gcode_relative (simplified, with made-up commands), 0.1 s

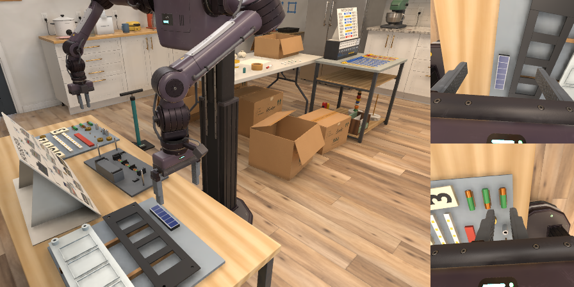R 278 -572 115, 0 0 -100, -100 6 0, 23. L 499 378 157, 0 0 -100, 100 -7 0, 110. Base. Camera 913 873 618, -67 -59 -46, -66 76 -1

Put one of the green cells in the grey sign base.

T1 G91 G1 X0.2 Y0.7 Z-7.5
T2 G91 G1 X0.3 Y0.4 Z-0.3
